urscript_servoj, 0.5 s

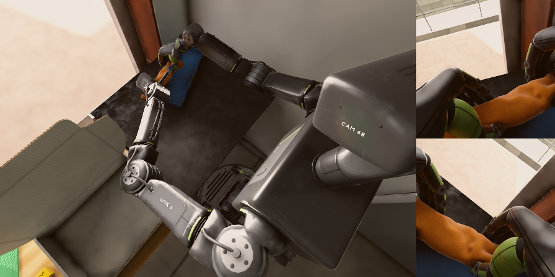R joints 51 13 -22 56 38 -65 -1, 674 -156 82, -4 20 -98, 97 25 1, 34, tips 14 16 125, 20 65 126, 3 66 128, -13 65 122, -28 56 109. L joints 65 9 -80 66 25 -48 89, 653 -53 85, 19 -40 -90, -98 -16 -13, 35, tips 16 -14 125, 23 -64 126, 4 -63 127, -12 -63 122, -28 -61 109. Torso joints 452. Base. Camera 168 209 835, 18 -28 -94, -76 -65 5
servoj([0.8864, 0.2199, -0.3847, 0.9812, 0.6673, -1.1324, -0.0234]) # right
rq_move(164) # right
set_thumb([0.014, 0.016, 0.125]) # right
set_index([0.020, 0.065, 0.126]) # right
set_middle([0.003, 0.066, 0.128]) # right
set_ring([-0.013, 0.065, 0.122]) # right
set_little([-0.028, 0.056, 0.109]) # right
servoj([1.1269, 0.1649, -1.3941, 1.1464, 0.4349, -0.8396, 1.5482]) # left
rq_move(162) # left
set_thumb([0.016, -0.014, 0.125]) # left
set_index([0.023, -0.064, 0.126]) # left
set_middle([0.004, -0.063, 0.127]) # left
set_ring([-0.012, -0.063, 0.122]) # left
set_little([-0.028, -0.061, 0.109]) # left
set_torso([0.452])
set_base([0.000, 0.000, 0.0000])

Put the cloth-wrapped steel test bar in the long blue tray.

servoj([0.9346, 0.3079, -0.3287, 0.8601, 0.8635, -1.1826, -0.3470]) # right
rq_move(203) # right
set_thumb([0.018, 0.058, 0.112]) # right
set_index([0.020, 0.046, 0.119]) # right
set_middle([0.005, 0.048, 0.121]) # right
set_ring([-0.012, 0.061, 0.121]) # right
set_little([-0.028, 0.057, 0.109]) # right
servoj([1.1207, -0.0414, -1.4227, 1.0689, 0.2756, -1.0498, 1.7965]) # left
rq_move(201) # left
set_thumb([0.019, -0.058, 0.112]) # left
set_index([0.020, -0.043, 0.119]) # left
set_middle([0.004, -0.050, 0.121]) # left
set_ring([-0.012, -0.059, 0.121]) # left
set_little([-0.028, -0.060, 0.109]) # left
set_base([0.000, 0.000, -0.0004])
